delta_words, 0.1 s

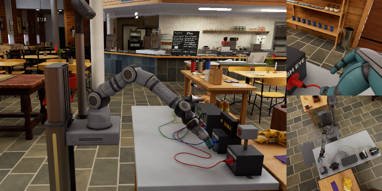R 315 474 1018, 58 82 3, 6 -1 -100, 18, tips 12 18 104, 13 61 105, 5 37 62. Base. Camera 588, 0 23 97, 100 -2 0

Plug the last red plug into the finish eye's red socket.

R left 22 up 17 near 1 tipleft 2 close 1t500501500i500500500m500500500 B500500500
